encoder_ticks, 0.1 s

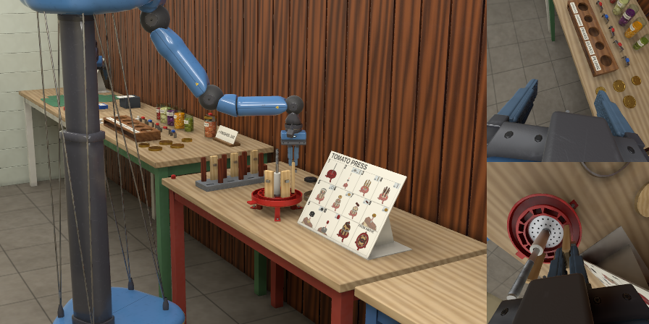R joints 63 29 63 0 -92 -96, 323 -687 964, 0 0 -100, 55 -83 0, 11. L joints 38 8 129 0 -95 0, 460 512 1196, 53 41 -74, 62 -79 0, 94. Torso joints 845. Base. Camera -2069 -2101 1673, 80 55 -25, 57 -82 0
2761,2383,2762,2046,999,954,11,2479,2141,3511,2047,970,2048,94,845,0,0,2048

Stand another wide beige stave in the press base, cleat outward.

2760,2384,2752,2046,1009,954,0,2480,2141,3511,2047,970,2047,94,845,0,0,2048
